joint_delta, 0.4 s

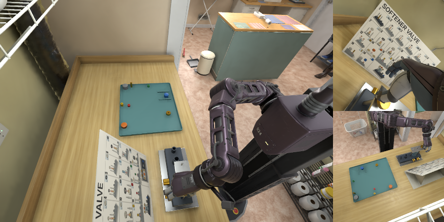R joints 112 -10 -104 68 80 -75 82, 546 175 164, 0 0 -100, 100 -2 0, 48, tips 18 7 104, 20 68 105, 6 68 105, -8 34 55, -18 33 50. Torso joints 753. Base. Camera 656 282 723, -17 -63 -76, -98 16 9

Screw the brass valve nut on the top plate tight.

R490543524555469479512489t492510499i500501500m500500500r500500500l500500499 T499 B500500500
